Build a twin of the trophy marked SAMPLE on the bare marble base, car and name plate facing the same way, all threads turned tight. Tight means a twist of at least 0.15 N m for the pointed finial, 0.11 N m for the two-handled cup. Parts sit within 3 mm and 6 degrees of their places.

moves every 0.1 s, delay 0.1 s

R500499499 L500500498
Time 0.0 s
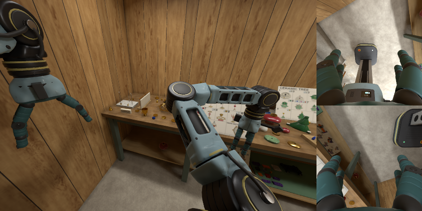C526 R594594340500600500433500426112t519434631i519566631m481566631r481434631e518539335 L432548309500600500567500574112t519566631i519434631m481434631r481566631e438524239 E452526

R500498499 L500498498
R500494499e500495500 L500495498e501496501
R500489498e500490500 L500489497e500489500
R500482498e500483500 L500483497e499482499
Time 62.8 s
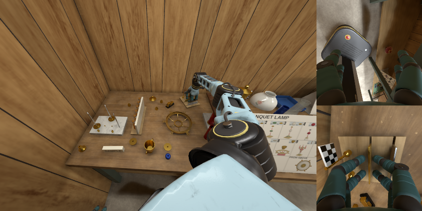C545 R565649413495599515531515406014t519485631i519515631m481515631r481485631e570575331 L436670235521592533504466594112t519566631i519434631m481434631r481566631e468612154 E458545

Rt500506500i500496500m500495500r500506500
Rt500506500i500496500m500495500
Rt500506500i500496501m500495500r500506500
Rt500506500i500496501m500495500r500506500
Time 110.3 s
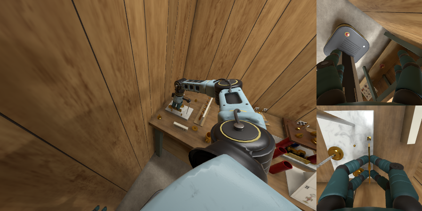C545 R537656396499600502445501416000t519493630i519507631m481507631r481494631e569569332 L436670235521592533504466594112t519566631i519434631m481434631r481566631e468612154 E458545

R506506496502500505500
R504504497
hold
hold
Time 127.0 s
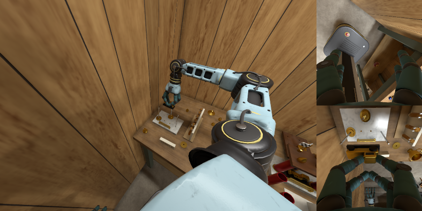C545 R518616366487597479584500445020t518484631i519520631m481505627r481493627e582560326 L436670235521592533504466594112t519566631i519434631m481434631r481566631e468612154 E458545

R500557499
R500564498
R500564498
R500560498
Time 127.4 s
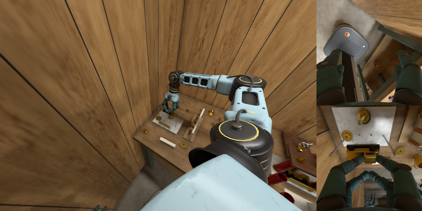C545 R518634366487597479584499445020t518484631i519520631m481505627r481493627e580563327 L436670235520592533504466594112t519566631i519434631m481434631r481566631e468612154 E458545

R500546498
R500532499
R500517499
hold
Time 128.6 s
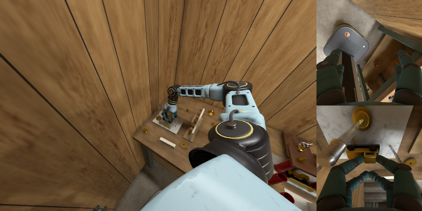C545 R518654366487597480584500445020t518484631i519520631m481505627r481493627e576569329 L436670235521592533504466594112t519566631i519434631m481434631r481566631e468612154 E458545

R500511499504500498500
hold
hold
hold
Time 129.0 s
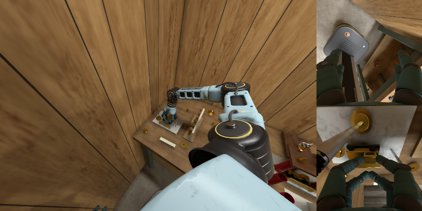C545 R518658366490598484584500445020t518484631i519520631m481505627r481493627e575571329 L436670235521592533504466594112t519566631i519434631m481434631r481566631e468612154 E458545

hold
R500500499
R500502499
R499504498
R499505498
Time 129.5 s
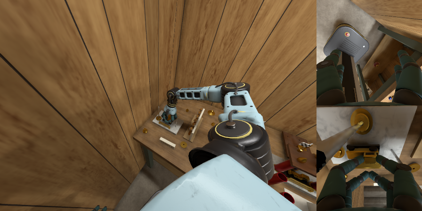C545 R518659366490598485584500445020t518484631i519520631m481505627r481493627e575571329 L436670235521592533504466594112t519566631i519434631m481434631r481566631e468612154 E458545

R500505498
R500505499
R501505499
R500504499
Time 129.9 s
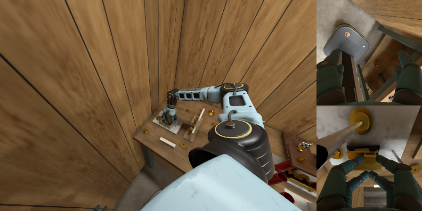C545 R517661366490598485584500445020t518484631i519520631m481505627r481493627e574572329 L436670235521592533504466594112t519566631i519434631m481434631r481566631e468612154 E458545

R500503499
hold
R500499499
hold
hold
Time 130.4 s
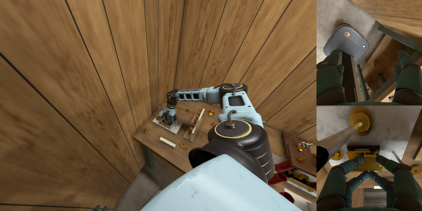C545 R517661366490598485584500445020t518484631i519520631m481505627r481493627e574572330 L436670235521592533504465594112t519566631i519434631m481434631r481566631e468612154 E458545

hold
hold
hold
R500499498t500507498i500488496m500496498r500504498
Rt500501500i500501500m500499500r500499500
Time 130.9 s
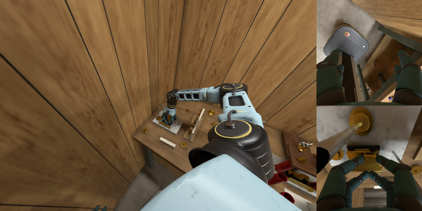C545 R517661366490598485584500445020t518484631i519520631m481505627r481493627e574572330 L436670235521592533504466594112t519566631i519434631m481434631r481566631e468612154 E458545

Rt500498500i500502500m500502500r500498500
Rt500496500i500504500m500504500r500496500
Rt500490500i500509500m500515502r500488502
Rt500490500i500509500m500517503r500485503
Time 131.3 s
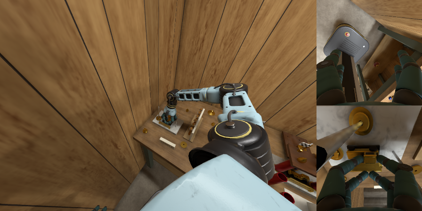C545 R518661366490598485584500445027t518480632i519523631m481508627r481490628e574572329 L436670235521592533504466594112t519566631i519434631m481434631r481566631e468612154 E458545

Rt500494500i500503500m500515503r500487503
Ri500499500m500510502r500491502
Rt500501500
Rr500497500
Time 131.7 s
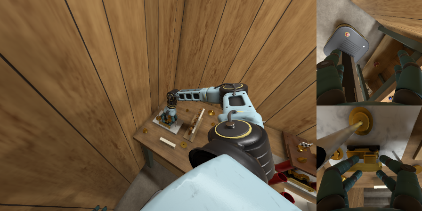C545 R518661366490598485584500445040t518472632i519528631m481525631r481476631e574572329 L436670235521592533504466594112t519566631i519434631m481434631r481566631e468612154 E458545

R500496499
R500490499m500501500
R500478499r500499500
R500464499
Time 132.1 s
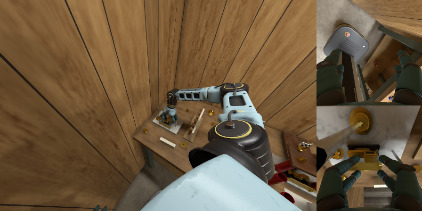C545 R518660366490598485584500445038t518473632i519527631m481526631r481474631e574571329 L436670235521592533504466594112t519566631i519434631m481434631r481566631e468612154 E458545

R500450499
R500440499
R502436500500501500500
R505435503500503499500
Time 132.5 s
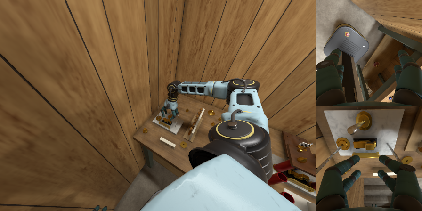C545 R518643366489598485584501445038t518473632i519527631m481527631r481473631e579566328 L436670235521592533504466594112t519566631i519434631m481434631r481566631e468612154 E458545

R513442513500510498500
R525455526501518496500
R536467536502526495500
R542474542504530494500
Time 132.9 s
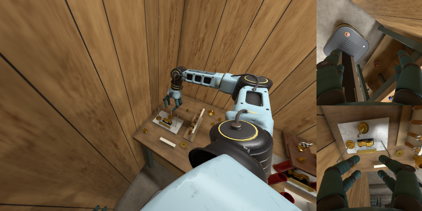C545 R523625372490599488576500435038t518473632i519527631m481527631r481473631e582561326 L436670235521592533504466594112t519566631i519434631m481434631r481566631e468612154 E458545

R544477544504531494500
R543477544505531493500
R542478543504530493500
R539479540504529493500
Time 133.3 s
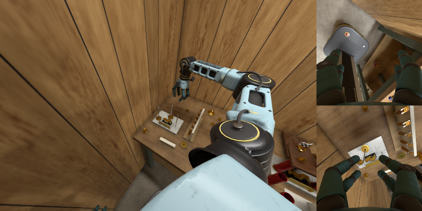C545 R537618387494600495548498412038t518473632i519527631m481527631r481473631e583560325 L436670235520592533504466594112t519566631i519434631m481434631r481566631e468612154 E458545

R533483534504524494500
R524487525503518496500
R515492515503511497500
hold
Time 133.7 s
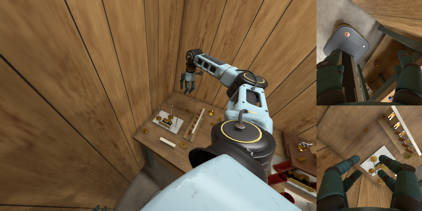C545 R548612398498600499524499403038t518473632i519527631m481527631r481473631e579561328 L436670235520592533504466594112t519566631i519434631m481434631r481566631e468612154 E458545

hold
hold
R500499499
hold
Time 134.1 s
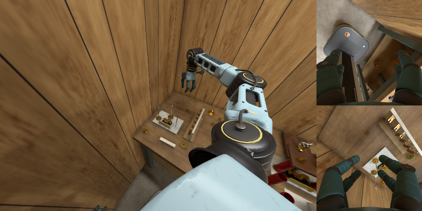C545 R549612399500600500521500402038t518473632i519527631m481527631r481473631e578561328 L436670235521592533504466594112t519566631i519434631m481434631r481566631e468612154 E458545

hold
B494497495
B485492486
B473486475
B463482465
B453477457
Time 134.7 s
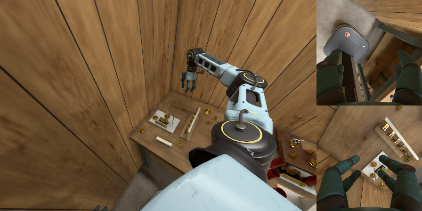C545 R550612399500600500521500402038t518473632i519527631m481527631r481473631e581560327 L437670234521592533504466594112t519566631i519434631m481434631r481566631e471612153 E458545

B446474451
B442472447
B439472444
B439472444
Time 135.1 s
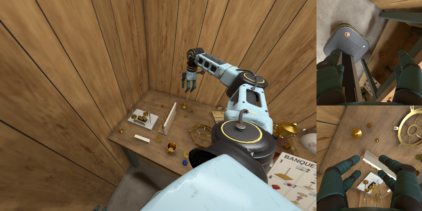C545 R550612399500600500521500402038t518473632i519527631m481527631r481473631e579560328 L436670235520592533504466594112t519566631i519434631m481434631r481566631e468612153 E458545

B441473446
B446474451
B453477457
B462481464
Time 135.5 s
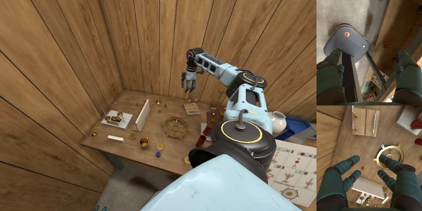C545 R549612399500600500521501402038t518473632i519527631m481527631r481473631e577561329 L435670235520592533504466594112t519566631i519434631m481434631r481566631e467612154 E458545

R497499500 B472486473
B483491484
B492495493
B494493493
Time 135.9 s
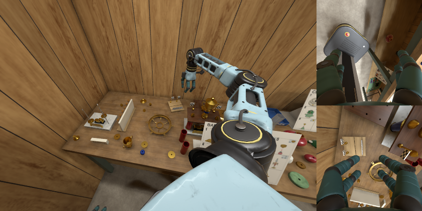C545 R548612399499600501521501402038t518473632i519527631m481527631r481473631e577561329 L435670235520592533504465594112t519566631i519434631m481434631r481566631e466612155 E458545

B488486486
B480476476
B472467467
B465459459
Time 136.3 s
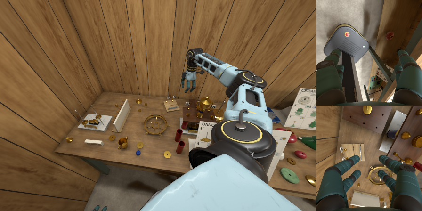C545 R550611399501600500521500402038t518473632i519527631m481527631r481473631e582561328 L438671235521592533504466594112t519566631i519434631m481434631r481566631e471612154 E458545

B460454453
B457451449
B456450448
B455450448
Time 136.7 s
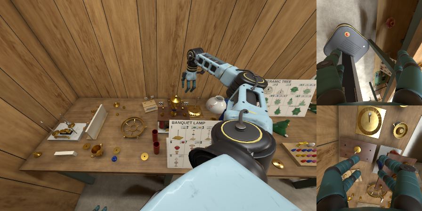C545 R550612399500600500521500402038t518473632i519527631m481527631r481473631e579561328 L436670235520592533504466594112t519566631i519434631m481434631r481566631e468612154 E458545

B457452450
B461456454
B467461460
B473468468
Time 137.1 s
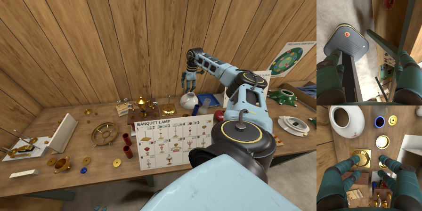C545 R549612399499600500521500402038t518473632i519527631m481527631r481473631e577561328 L435670235520592533504466594112t519566631i519434631m481434631r481566631e467612154 E458545

B480477477
B488486486
hold
hold
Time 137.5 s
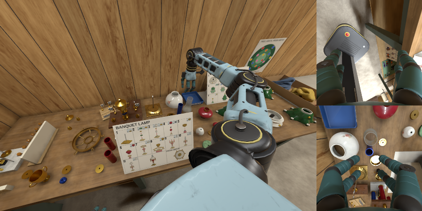C545 R548612399499600500521501402038t518473632i519527631m481527631r481473631e577561328 L435670235520592533504466594112t519566631i519434631m481434631r481566631e466612154 E458545

hold
hold
hold
hold
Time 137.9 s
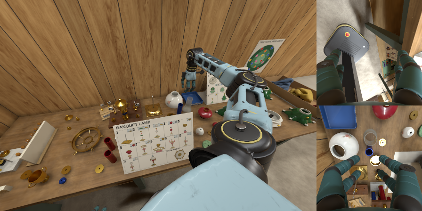C545 R549612399500600500521500402038t518473632i519527631m481527631r481473631e579561328 L436670235521592533504466594112t519566631i519434631m481434631r481566631e469612154 E458545

hold
hold
R498503499
R497508499
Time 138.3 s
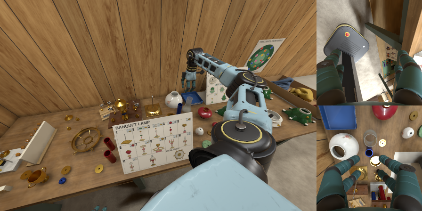C545 R549612399500600500521500402038t518473632i519527631m481527631r481473631e578561328 L436670235520592533504466594112t519566631i519434631m481434631r481566631e468612154 E458545

R495518499
R492526499500499500500
R491533499
R490533500
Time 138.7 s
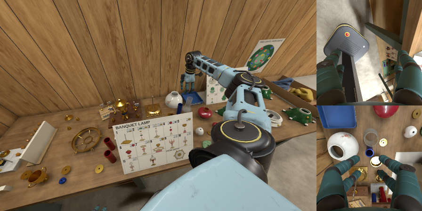C545 R548617400500600500521500402038t518473632i519527631m481527631r481473631e577562329 L436670235520592533504466594112t519566631i519434631m481434631r481566631e468612154 E458545

R492528500
R494519499
hold
R499503498
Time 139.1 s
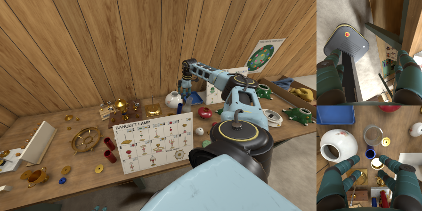C545 R545627400500600500522500402038t518473632i519527631m481527631r481473631e575565330 L436670235521592533504466594112t519566631i519434631m481434631r481566631e468612154 E458545

hold
hold
hold
R499505498500501500500
R499513498500502500500
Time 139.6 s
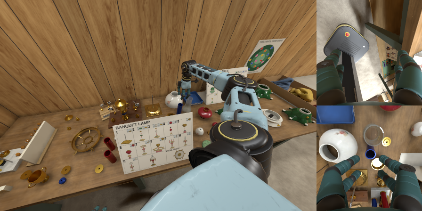C545 R545628400500600500522500402038t518473632i519527631m481527631r481473631e575565330 L436670235521592533504466594112t519566631i519434631m481434631r481566631e468612154 E458545

R498525496500504499500
R497533496500506500500
R497532495500506500500
R498525496500505500500
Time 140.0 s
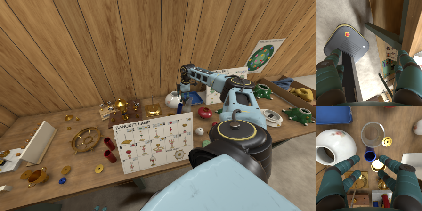C545 R544635399500600500518500402038t518473632i519527631m481527631r481473631e574567330 L436670235521592533504466594112t519566631i519434631m481434631r481566631e468612154 E458545

R499514497
R500506498
hold
hold
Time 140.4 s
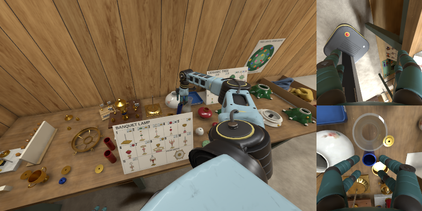C545 R544642399500600499514499401038t518473632i519527631m481527631r481473631e573569330 L436670235521592533504466594112t519566631i519434631m481434631r481566631e468612154 E458545

hold
R500505499501500500500
R500512499
R500521499
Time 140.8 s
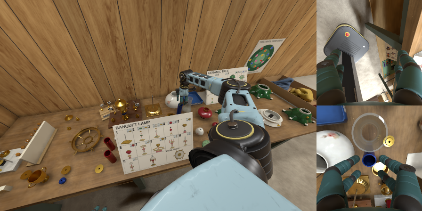C545 R544643399500600500514500401038t518473632i519527631m481527631r481473631e573569330 L436670235521592533504466594112t519566631i519434631m481434631r481566631e468612154 E458545

R500527499
R500527499
R500522499
R500513499
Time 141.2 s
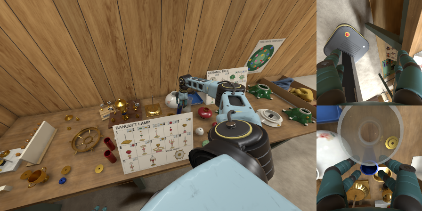C545 R544652399500600500514500401038t518473632i519527631m481527631r481473631e571572331 L436670235521592533504466594112t519566631i519434631m481434631r481566631e468612154 E458545

hold
R500501498
hold
hold
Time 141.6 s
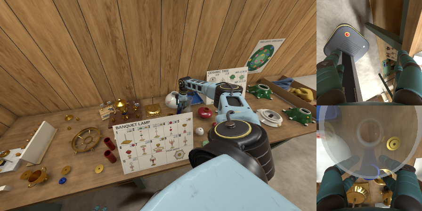C545 R544654399500600500514500401038t518473632i519527631m481527631r481473631e570574331 L436670235521592533504466594112t519566631i519434631m481434631r481566631e468612154 E458545

hold
Rt500513499i500487499m500488500r500512500
hold
Rt500506500i500488500m500489500r500511500
Rt500504500i500495500m500495500r500505500
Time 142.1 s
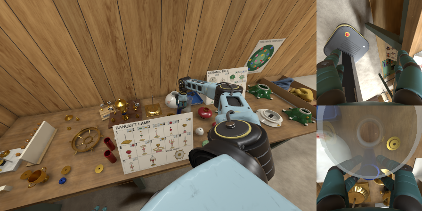C545 R544654399500600500514500401021t518482631i519519631m481519631r481480631e570573331 L436670235521592533504466594112t519566631i519434631m481434631r481566631e468612154 E458545

Rt500503499i500497499m500496499r500504499
Rt500509496i500490495m500489495r500511495
Rt500512495i500483492m500482492r500519492
Rt500512495i500482492m500481491r500519491
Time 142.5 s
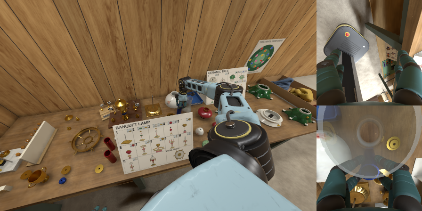C545 R544654399500600500514500401015t519485631i519516631m481517631r481483631e570573331 L436670235521592533504466594112t519566631i519434631m481434631r481566631e468612154 E458545

Rm500482492r500518492
hold
hold
R500493499
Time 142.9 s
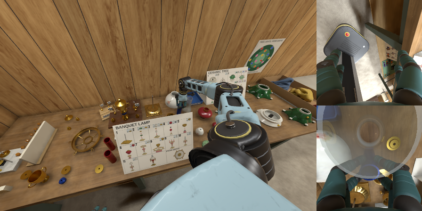C545 R544654399500600500514500401013t519486630i519515630m481515631r481485630e570573331 L436670235521592533504466594112t519566631i519434631m481434631r481566631e468612154 E458545

R500486499
R500473499
R500460499
R500448499
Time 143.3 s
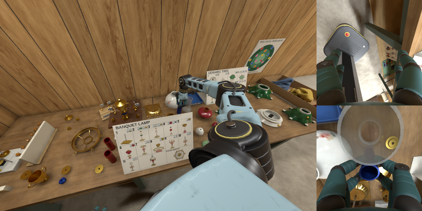C545 R544649399500600500514500401013t519486630i519515630m481515631r481485630e571572331 L436670235521592533504466594112t519566631i519434631m481434631r481566631e468612154 E458545

R500440499
R500437498
R499435498
R497435498
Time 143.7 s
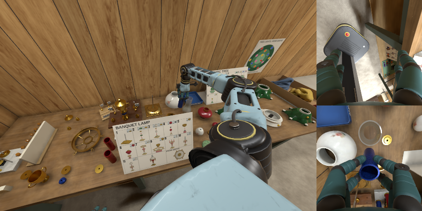C545 R544630399500600501514501401013t519486630i519515630m481515631r481485630e576566330 L436670235521592533504466594112t519566631i519434631m481434631r481566631e468612154 E458545

R495436498499499500500
R493440498499498500500
R492446497500497500500
R493458498
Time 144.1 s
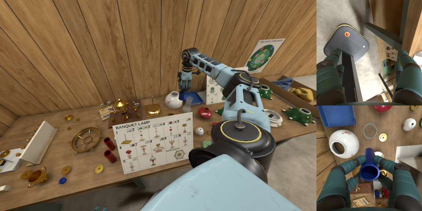C545 R542609399500600501515501401013t519486630i519515630m481515631r481485630e576562330 L436670235521592533504466594112t519566631i519434631m481434631r481566631e468612154 E458545

R495471498500498500500
R497484498
hold
hold
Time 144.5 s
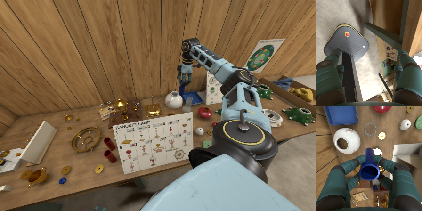C545 R541600398500600501517501401013t519486630i519515630m481515631r481485630e574560331 L436670235521592533504466594112t519566631i519434631m481434631r481566631e468612154 E458545

hold
hold
B502503503
B507507507
B512513513
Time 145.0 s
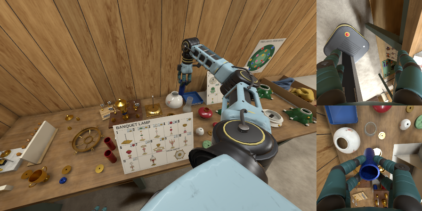C545 R540600398500600501517501401013t519486630i519515630m481515631r481485630e574560331 L436670235520592533504466594112t519566631i519434631m481434631r481566631e467612154 E458545

B517519518
B521525524
B526529528
B530534533
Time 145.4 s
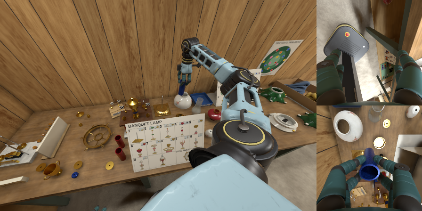C545 R540600398500600501517501401013t519486630i519515630m481515631r481485630e577560330 L436670235520592533504466594112t519566631i519434631m481434631r481566631e469612154 E458545

B533539538
B536543542
B539547545
B542550548
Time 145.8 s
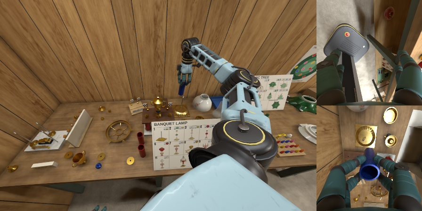C545 R540600398500600501517501401013t519486630i519515630m481515631r481485630e579560330 L436670235520592533504466594112t519566631i519434631m481434631r481566631e470612154 E458545

B545553551
Rt499509496i501482492m501482492r501518492 B546555553
B547557554
B548558555
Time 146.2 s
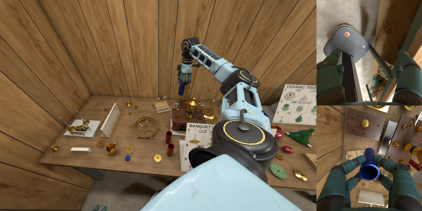C545 R540600398500600500517500401013t519486630i519515630m481515631r481485630e580560329 L436670234521592533504466594112t519566631i519434631m481434631r481566631e470612154 E458545

B549558556
B548558556
B547557555
B546556553
